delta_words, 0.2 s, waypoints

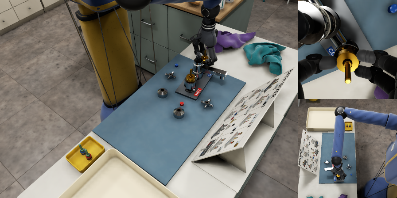R 215 793 955, 0 100 0, -36 0 93, 30, tips 0 -29 159, 15 24 159, -15 23 159. Camera 885, -5 74 67, 100 7 0

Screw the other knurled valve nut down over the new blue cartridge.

R left 2 down 1 away 2 cw 9 close 15t500506498i500497499m500498499
